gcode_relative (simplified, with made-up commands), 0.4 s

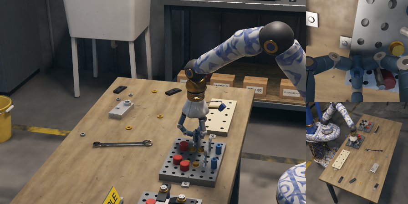R 465 -235 47, -1 -1 -100, 57 82 -2, 15, tips 0 -16 132, 14 8 132, -12 7 132. Base. Camera 597 1322 944, 1 -90 -44, -100 0 -2

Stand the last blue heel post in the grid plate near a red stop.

G91 G1 X-0.2 Y-0.2 Z-7.2 A0.0 B0.0 C0.0 S0.2
M100 (middle) -0.1 -0.9 -0.7
